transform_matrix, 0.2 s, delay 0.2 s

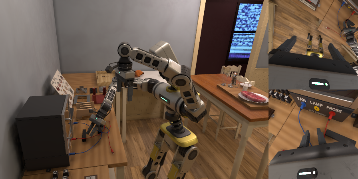R 557 -188 87, 65 26 -71, 37 -93 1, 26. L 461 144 491, 0 0 -100, 0 -100 0, 110. Base. Camera 825 921 858, -44 -82 -37, -89 46 3
right matrix: 0.658 0.373 0.655 0.557 0.268 -0.928 0.258 -0.188 0.704 0.006 -0.710 0.087; gripper: 0.026
left matrix: 1.000 0.001 0.000 0.461 0.001 -1.000 0.000 0.144 0.000 0.000 -1.000 0.491; gripper: 0.110
base: 0.000 0.000 0.000

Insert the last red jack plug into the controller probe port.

right matrix: 0.461 0.761 0.457 0.511 0.540 -0.649 0.536 -0.151 0.704 -0.001 -0.710 0.083
left matrix: 1.000 0.001 0.001 0.461 0.001 -1.000 0.000 0.144 0.001 0.000 -1.000 0.491
